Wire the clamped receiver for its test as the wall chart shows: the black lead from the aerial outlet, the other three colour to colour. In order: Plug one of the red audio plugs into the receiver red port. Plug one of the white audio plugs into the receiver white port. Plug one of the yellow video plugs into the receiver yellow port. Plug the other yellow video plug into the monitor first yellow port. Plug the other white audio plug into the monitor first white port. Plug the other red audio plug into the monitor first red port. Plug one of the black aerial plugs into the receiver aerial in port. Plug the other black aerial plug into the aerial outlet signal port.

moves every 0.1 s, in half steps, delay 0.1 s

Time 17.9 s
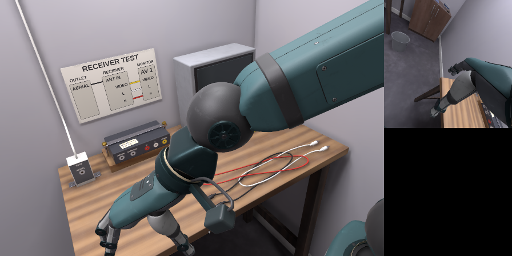C531 R475586310500600499400500503096t515488623i521606624m504606625e588504312

hold
R500496500
R500488500e500488500
R500476500e500474500
R500466500e498462499
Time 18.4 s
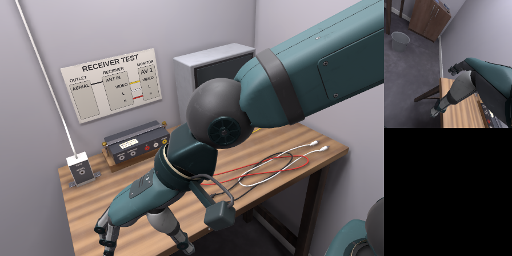C531 R475584310500600499400500503096t515488623i521606624m504606625e588504312

R500458500e500458500
R500448500e503458499
R500448500e503460499
R500454500e502460501
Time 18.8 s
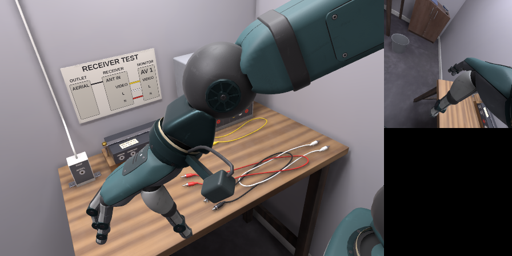C531 R475575310500600499400500503096t515488623i521606624m504606625e588495312

R500460500e500460500
R500460500e500460500
R502460501e500460500
R502460501e500460500
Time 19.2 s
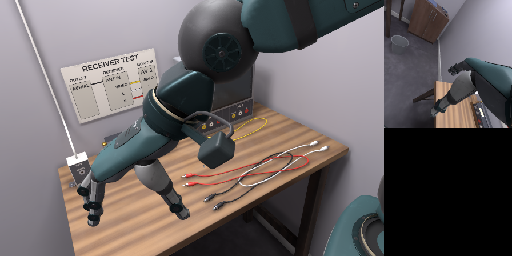C531 R475565310500600499400500503096t515488623i521606624m504606625e588486312

R500462500e498458499
R500460500e498458499
R500460500e500458500
R500460500e500458500
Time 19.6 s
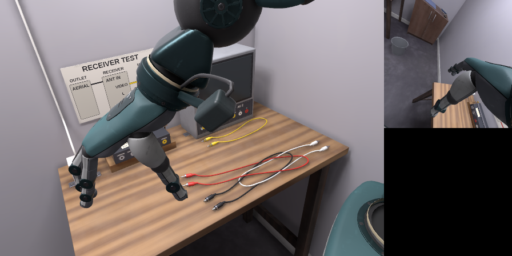C531 R475556310500600499400500503096t515488623i521606624m504606625e588477312

R500458500e500458500
R500458500e500458500
R500458500e500458500
R500458500e500458500
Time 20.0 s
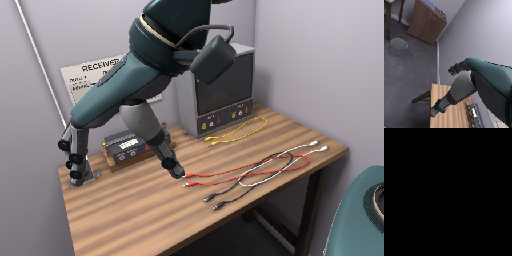C531 R475547310500600499400500503096t515488623i521606624m504606625e588468312

R500460500e498458499
R500470500e496458500
R500480500e496468500
hold
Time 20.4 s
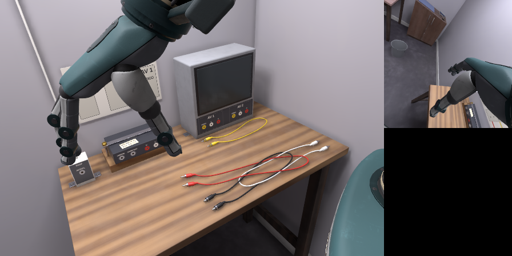C531 R475540310500600499400500503096t515488623i521606624m504606625e588459312

hold
hold
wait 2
Rm500499500
Ri498500500m500485500
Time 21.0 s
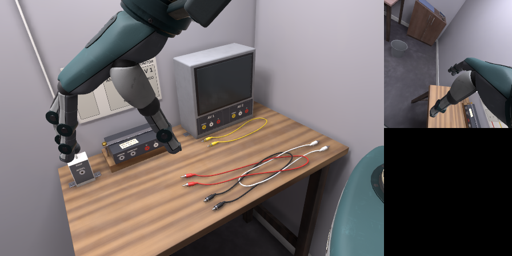C531 R475539310500600499400500503096t515488623i521606624m504606625e588458312

Ri496500500m500453485
Ri495500500m501445465
Rm502459453
Ri498500500m502483465
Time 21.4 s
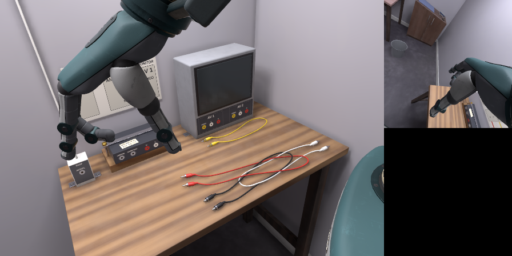C531 R475539310500600499400500503081t515488623i518606624m504561610e588458312

Rm501495483
hold
Rm500499498
R501506510499504502500t500511501i500489501m500500499
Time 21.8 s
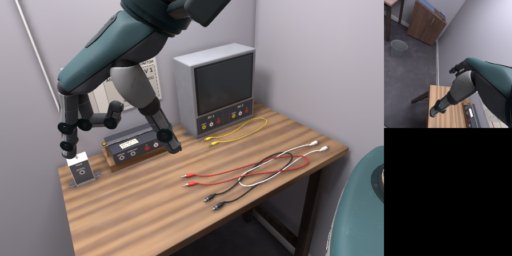C531 R475539310500600499400500503072t515488623i516605624m506544575e588458312

R501518526496512502500
R500538553494526503500t500513501i500487500
R497560581490538506500t500510496i499487489
R499576603488548509500t500512490i500486484
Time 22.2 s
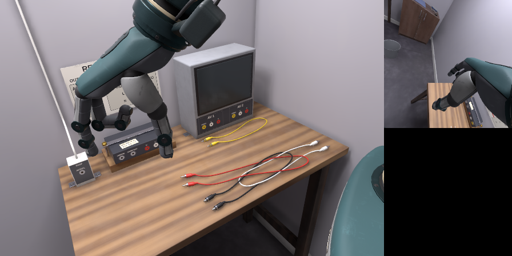C531 R475545318498600496401498516052t515501624i516591625m506544574e586457311

R504584615487552511500t501513483i501489485
R510590616486554513500t501510486i502491492
R516596613487554515500t500510491i501490497
R521598609487552515500t500510497i500494499
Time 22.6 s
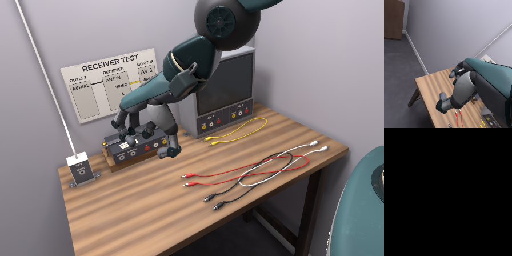C531 R475561337488599488412495548030t517515610i516576608m506544574e574456312

R517570579491538511500t501511499i500495500
R511532541t501504500i500499500
Rt500499499i501495498m500500499
Rt500497500i501497500m501500500
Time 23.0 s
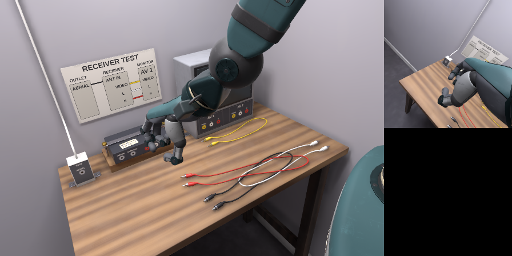C531 R477575352477596486429493570015t517526607i517569608m506544574e560457318

Rt500501500m500500501
Rt501503500m500500501
Rt500502499i500498499
R498500503500502500500t500502500i499500500
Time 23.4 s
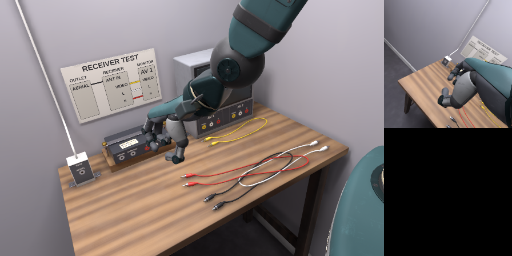C531 R477575352477596486429493570014t517526606i518566608m506544575e560457318

R493500517499506502500t500504499i500496499m500500498
R489502535498512503500t500500501i500500501m500500499
R490508566493524508500t500500501
R493514593491534511500t500499501i500502501m500500501
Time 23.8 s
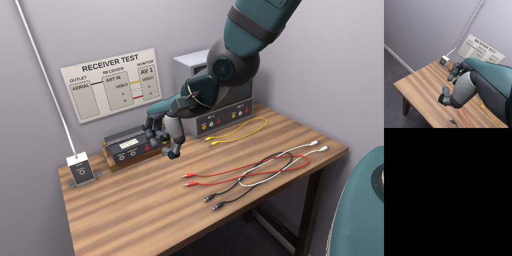C531 R476575356475596486432493573010t517529606i518564607m506543573e558457320

R508532603491542516500
R524550603489544519500
R536572594490546522500
R545590583490544522500
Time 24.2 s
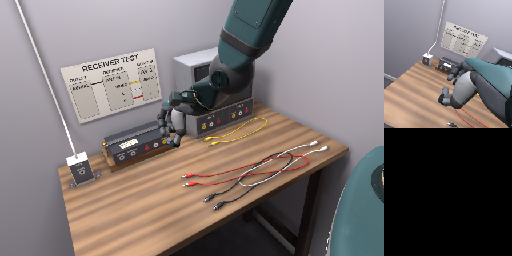C531 R477583378459590489460493591012t517528607i518565608m506543574e548461330

R554602570492542523500
R559606559492540523500
R561612542493534521500
R561616526494530519500
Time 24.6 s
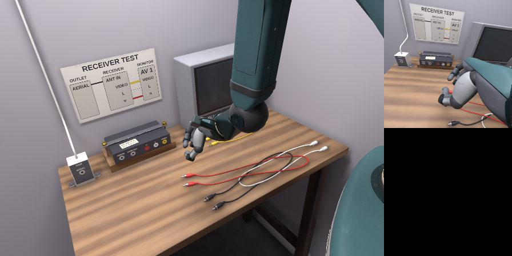C531 R487605392442582497489497599012t517528607i518565608m506543574e535475351

R559614510496526516500
R552604502497522514500
R539578499499516511500
R528550500501510507500
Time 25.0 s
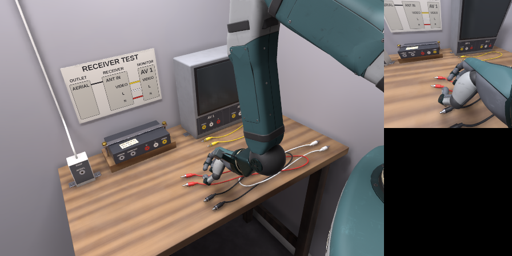C531 R497627394433574505507500600012t517528607i518565608m506543574e525500371

R514524499
R506508501499502502500
hold
hold
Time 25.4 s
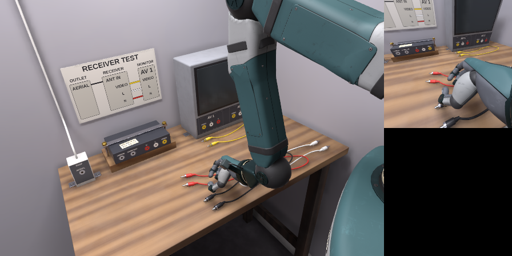C531 R500632394432573507510500599012t517528607i518565608m506543574e524509376

R491504504500498500500
R478508510500496500500
R462516518501494498500
R450522522501492498500
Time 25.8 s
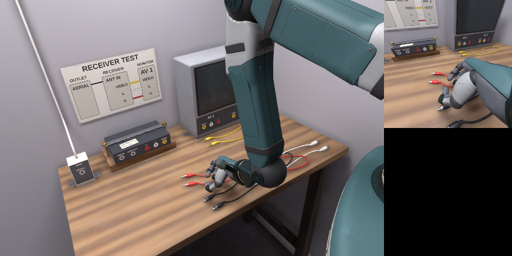C531 R497633395432573506509500600012t517528607i518565608m506543574e524510376

R448524523500494500500
R456524521500494500500
R472526512
R487524506
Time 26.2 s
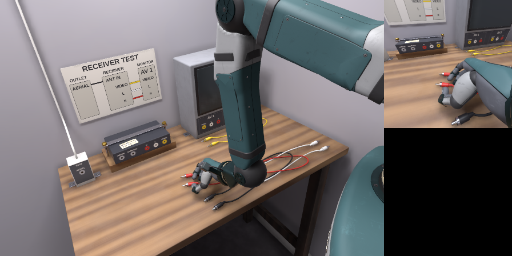C531 R486639400432573503504500600012t517528607i518565608m506543574e520514375

R496518502
R499512502
hold
hold
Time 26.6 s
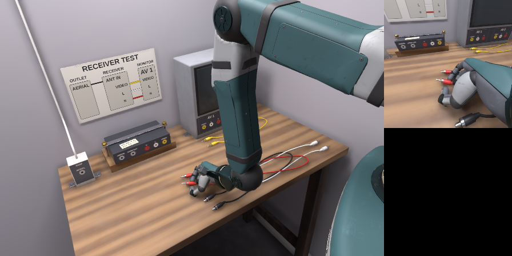C531 R485642400432573503504500600012t518528607i518565608m506543574e519518375

hold
Rt499500500i499500500
hold
Rt499501499
Rm499500501
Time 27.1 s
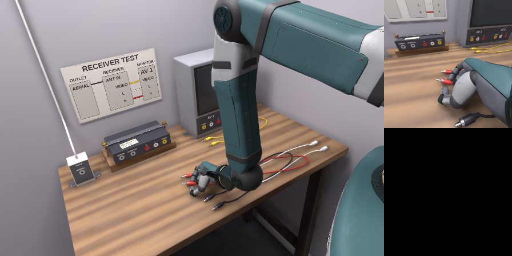C531 R485642400432573503503500600012t518528607i517565608m506543574e519518375

Rt500505500i501495500
R500502500
R500500500
Rt500502500i499500500m501500500
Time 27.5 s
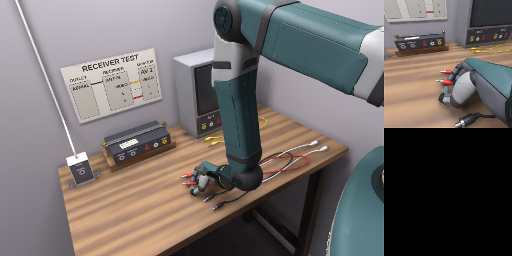C531 R486642400432573503504500600007t518531606i518562608m506543574e519518375

Rt500502500
Rt500502500i500501500
Rt500503500
Rt500503500
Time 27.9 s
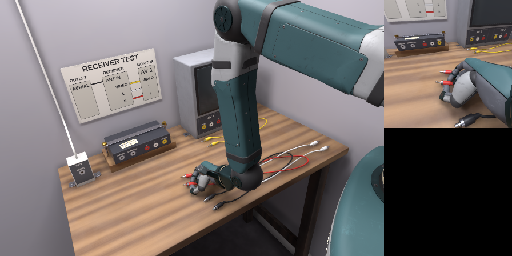C531 R486642400432573503504500600004t518534606i518562608m507543574e519518375

hold
Rt500498500
Rt500499499i500497499m500500499
Rm500500497
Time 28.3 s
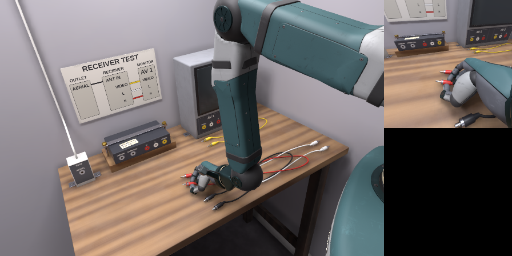C531 R486642400432573503504500600002t518536607i518563608m507543574e519518375

hold
Rt500501499m500500497
Rm500500497
hold
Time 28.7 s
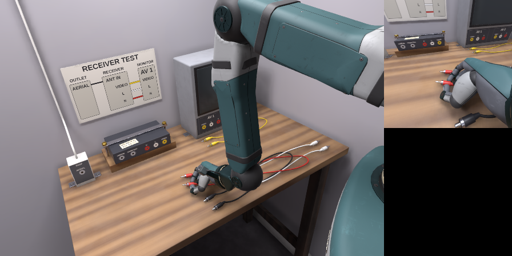C531 R485642400432573503504500600002t518535606i518560607m507543571e519518375

hold
Ri500499500m500501499
hold
hold
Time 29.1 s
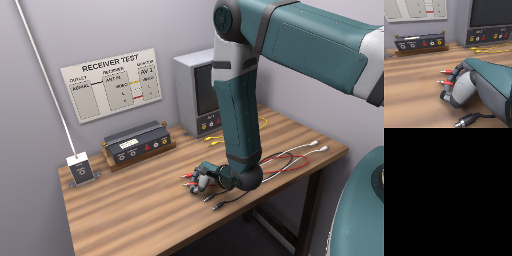C531 R485642400432573503504500600002t518535605i518560607m507543569e519518375

Rt500501500i500498499
Rt500502500
Rm500500499
hold
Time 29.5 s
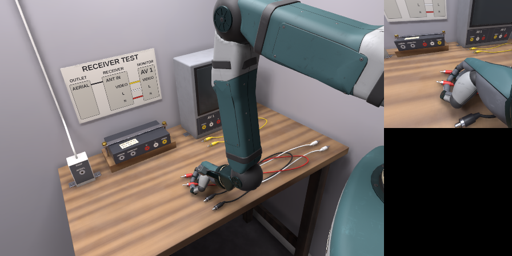C531 R485642400432573503504500600001t518536606i518559607m507544568e519518375

Rt500502499i500498499m500500498
hold
hold
Rt501505498i501495498
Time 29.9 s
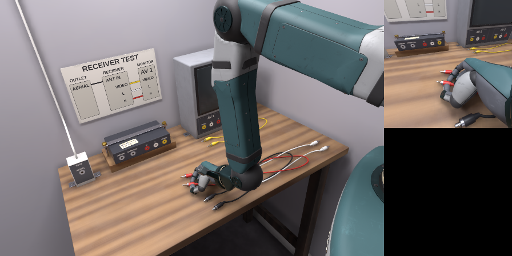C531 R485642400432573503504500600001t518536606i518559607m507544566e519518375

R500498500t501508496i502492496m500500499
R500496500t501510495i502490495m500501498
R500490500t501511494
R500476500498500499500i501490495m500501498
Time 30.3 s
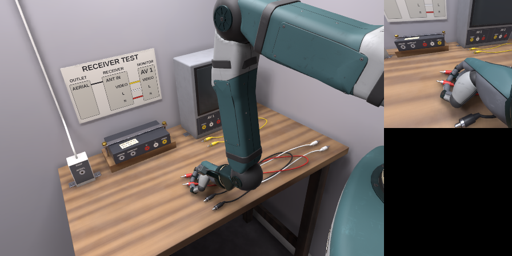C531 R485642400432573503504500600000t518537606i519558607m507544565e519517375

R496464502495502502500
R484460512484510507500t501510495i502491496
R470464524472520512500t500508496i501493497m500500499
R456474537460530518500
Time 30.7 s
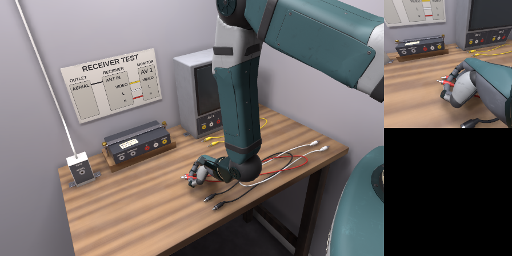C531 R484635401430572501507505600000t518537606i518558607m507545563e520510373

R447486546451540521500t501509495i502492496
R441492547447544520500t501511494i502490495
R440492549448548519500t501512493i502489494
R442490550450550515500t502514491i502487492
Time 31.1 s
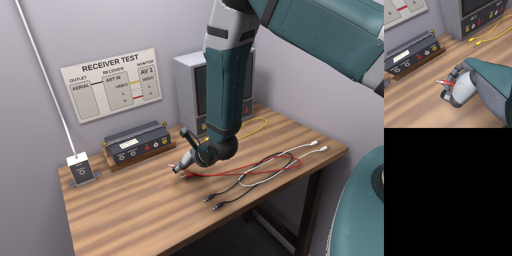C531 R472631410420560499530541586000t518537606i519558607m507545562e520504370

R443490548451552514500t502516490i503486491
R444494546456550509500t502518489i503484490
R448498544464544507500
R458506541475532504500i503483490
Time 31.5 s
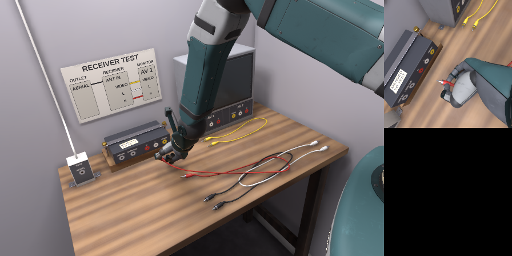C531 R459629420416553510550570551000t518537606i519558607m507545562e518505368

R470512536486520501500i503483489
R483512525
R491508516t503516490i503484490
R498506508500502500500t502512493i502488493
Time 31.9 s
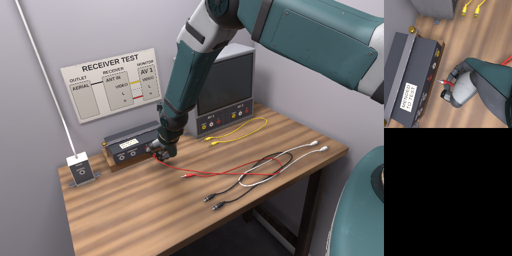C531 R452631428417553517556576532000t518538606i519558608m507545562e516511369

Rt501508496i501492496m500500499
hold
hold
Rm500500501
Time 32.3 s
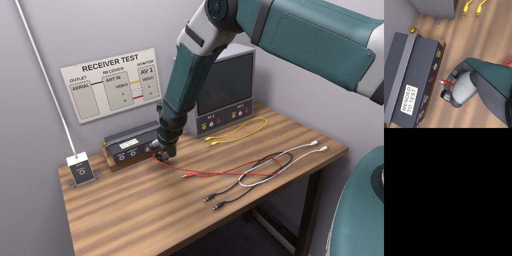C531 R452632429417553518556577532000t518537606i518558608m507545562e516512370

hold
hold
R495498504493498492500
R491498508486496485500t501509495i502491495
R490498510489498487500
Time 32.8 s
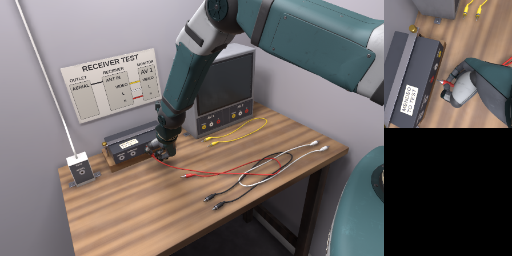C531 R451631430419557515558575530000t518537606i518558608m507545563e516512370

R492498509493498492500t501510494
R495498509498500496500i502490494
R495498509
R495500509
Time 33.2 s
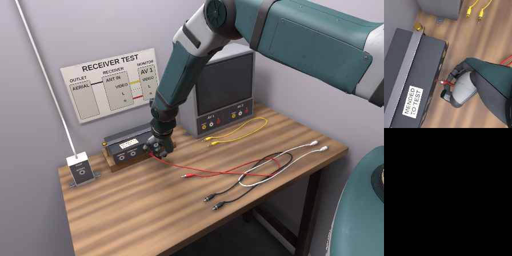C531 R450632431422561512562574527000t518537606i519558608m507545563e515514371

R495500509t502512493i502488493
Rt503514492i502487492
Rt504516491i502485491
R494498506t504517489i501483489
